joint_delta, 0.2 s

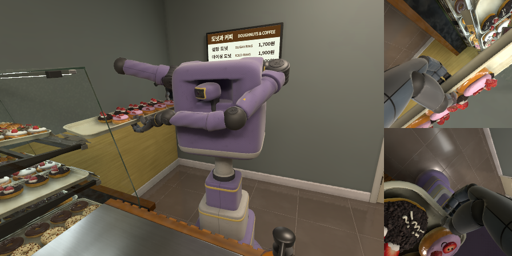R joints -38 109 -135 137 -124 -80 -22, -104 -379 1196, 79 20 -58, -61 32 -73, 0, tips 16 35 105, 26 51 105, 7 51 105. L joints 59 -21 -91 74 -106 17 -15, 253 -377 1181, -14 -91 38, 8 37 92, 18, tips 17 -29 103, 26 -63 106, 7 -63 106. Torso joints 508. Camera 1048 269 1422, -88 -38 -29, -38 92 -6

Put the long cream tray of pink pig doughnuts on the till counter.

R500482491494502479483500t502527486i500480488m500489495 L497503504507497486497485t502479492i500527488m500517494
